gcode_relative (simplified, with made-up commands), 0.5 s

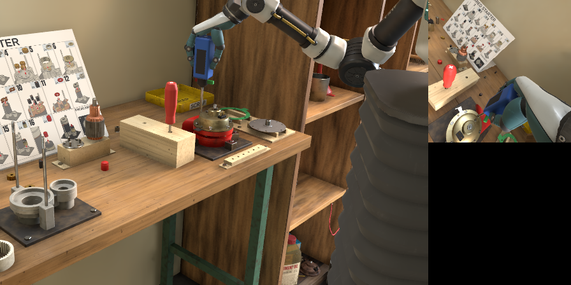R 500 -385 210, 4 3 -100, 98 -20 3, 36, tips 18 21 124, 21 72 125, 4 72 125, -13 68 121, -28 69 109. Base. Camera 351 975 557, 7 -92 -38, -99 -11 7

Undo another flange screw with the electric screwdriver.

G91 G1 X-0.1 Y-0.2 Z4.2 A0.0 B0.0 C0.0 S20.9
